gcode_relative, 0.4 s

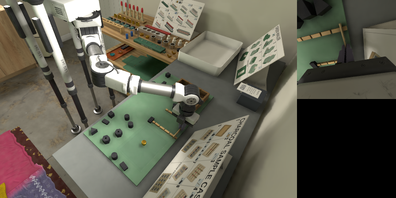R 871 -74 833, 0 0 -100, 99 -12 0, 2. Base. Camera 995 -563 1526, -38 58 -72, 82 56 2

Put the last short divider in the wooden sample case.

G91 G1 X-5.4 Y11.7 Z49.8 A0.0 B0.0 C0.0 S0.0
